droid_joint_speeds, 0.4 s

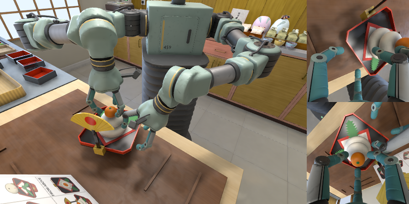R joints 90 55 -78 117 140 -126 123, 433 -275 177, 0 0 -100, 96 -28 0, 52, tips 0 -34 146, 29 17 147, -30 17 147. L joints 89 -2 -93 71 -94 74 -60, 487 -190 114, -14 -45 -88, -27 -84 47, 78, tips 0 47 146, 41 -23 147, -41 -24 147. Torso joints 329. Base. Camera 816 -183 515, -77 10 -63, 8 100 5

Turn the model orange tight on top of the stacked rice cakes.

[-0.02, 0.00, 0.00, 0.01, -0.03, 0.02, -0.01, 0.63, 0.000, 0.000, 0.000, 0.000, 0.000, 0.000, 0.000, 0.000, 0.000, 0.00, 0.00, 0.00, 0.00, 0.00, 0.00, 0.00, 0.45, 0.000, 0.000, 0.000, 0.000, 0.000, 0.000, 0.000, 0.000, 0.000, 0.000, 0.000, 0.000, 0.000]
